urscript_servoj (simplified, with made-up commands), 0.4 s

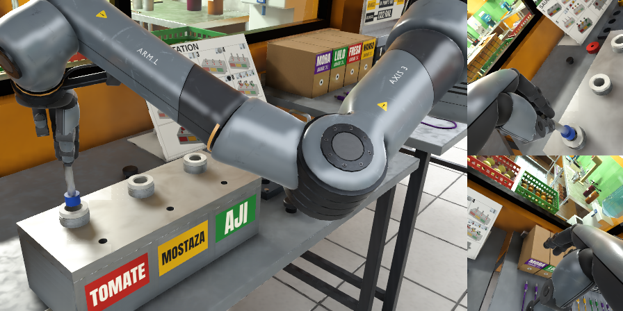R joints 12 79 31 132 74 -113 57, 431 -396 466, -1 0 -100, 90 -43 -1, 96, tips 17 -13 122, 29 106 123, 6 107 125, -18 107 121. L joints 0 63 25 94 89 -85 -41, 493 530 240, 5 -3 -100, -79 61 -6, 1, tips 17 -39 123, 24 -55 124, 6 -58 124, -14 -42 56. Torso joints 690. Base. Camera -67 907 543, 51 -74 -43, -82 -58 3
right: servoj([0.2046, 1.3798, 0.5405, 2.3052, 1.2935, -1.9667, 0.9870])
right: rq_move(0)
right: set_thumb([0.017, -0.013, 0.122])
right: set_index([0.029, 0.106, 0.123])
right: set_middle([0.006, 0.107, 0.125])
right: set_ring([-0.018, 0.107, 0.121])
left: servoj([0.0062, 1.0958, 0.4440, 1.6450, 1.5577, -1.4758, -0.7138])
left: rq_move(251)
left: set_thumb([0.017, -0.039, 0.123])
left: set_index([0.024, -0.055, 0.124])
left: set_middle([0.006, -0.058, 0.124])
left: set_ring([-0.014, -0.042, 0.056])
set_torso([0.690])
set_base([0.000, 0.000, 0.0000])

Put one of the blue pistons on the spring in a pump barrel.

right: servoj([0.2049, 1.3798, 0.5411, 2.3063, 1.2937, -1.9674, 0.9878])
left: servoj([-0.0125, 1.0601, 0.4278, 1.6372, 1.5362, -1.4395, -0.7511])
left: rq_move(255)
left: set_thumb([0.018, -0.050, 0.119])
left: set_index([0.024, -0.050, 0.123])
left: set_middle([0.006, -0.052, 0.121])
left: set_ring([-0.013, -0.042, 0.056])
set_base([0.000, 0.000, -0.0001])
